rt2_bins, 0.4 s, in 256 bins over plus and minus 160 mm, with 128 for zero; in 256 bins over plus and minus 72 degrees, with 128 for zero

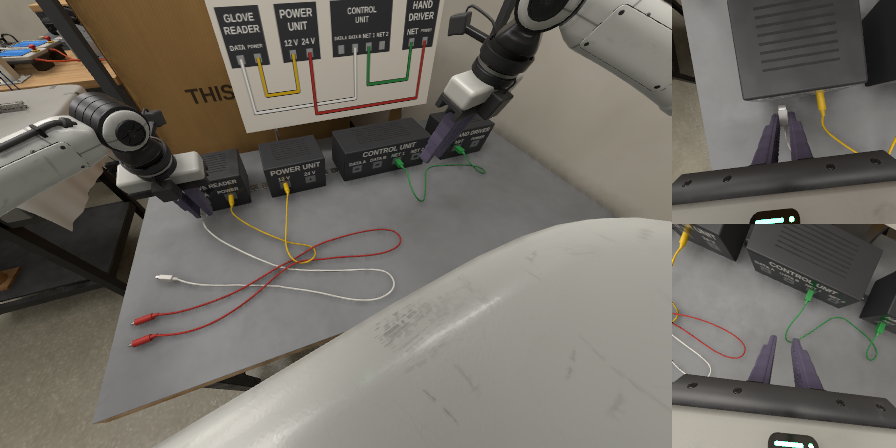R 404 -420 166, 26 2 -97, 9 -100 0, 26. L 602 75 49, 25 -5 -97, -18 -98 1, 15. Base. Head -29 52. Camera 136 -36 453, 54 -29 -79, -48 -88 0

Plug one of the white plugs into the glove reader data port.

0 128 128 128 128 128 128 204 131 128 128 129 128 128 240 128 128 128 128 128
